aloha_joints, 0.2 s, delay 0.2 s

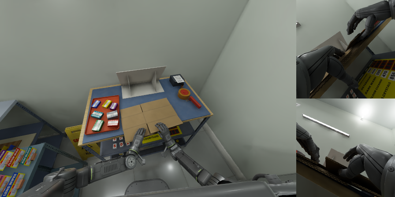R joints 2 16 -34 57 12 63 11, 456 -98 899, 82 52 -25, 26 6 96, 33, tips 13 18 104, 18 64 105, 3 64 105, -10 64 102, -23 66 92. L joints 21 24 -87 79 103 50 -58, 426 3 843, 61 -26 -75, -68 30 -67, 81, tips 13 10 103, 18 -91 104, 3 -93 105, -10 -91 102, -24 -88 86. Torso joints 896. Base. Head -5 47. Camera 128 -7 1565, 68 -6 -73, -9 -100 0
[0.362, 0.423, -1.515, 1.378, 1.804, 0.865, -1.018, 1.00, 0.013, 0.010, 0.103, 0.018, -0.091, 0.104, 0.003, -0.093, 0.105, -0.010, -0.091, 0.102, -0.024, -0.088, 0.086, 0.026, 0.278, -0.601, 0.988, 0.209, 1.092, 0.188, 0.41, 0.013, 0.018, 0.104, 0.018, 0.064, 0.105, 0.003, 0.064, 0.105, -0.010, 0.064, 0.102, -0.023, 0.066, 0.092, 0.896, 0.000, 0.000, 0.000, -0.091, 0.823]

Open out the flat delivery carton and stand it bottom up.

[0.365, 0.419, -1.513, 1.367, 1.834, 0.840, -1.032, 0.92, 0.012, 0.011, 0.104, 0.018, -0.079, 0.107, 0.004, -0.078, 0.107, -0.010, -0.087, 0.103, -0.024, -0.088, 0.086, 0.079, 0.241, -0.610, 0.882, 0.199, 1.148, 0.196, 0.38, 0.013, 0.014, 0.105, 0.018, 0.055, 0.105, 0.003, 0.056, 0.105, -0.010, 0.056, 0.102, -0.023, 0.057, 0.092, 0.895, 0.000, 0.000, 0.000, -0.092, 0.823]
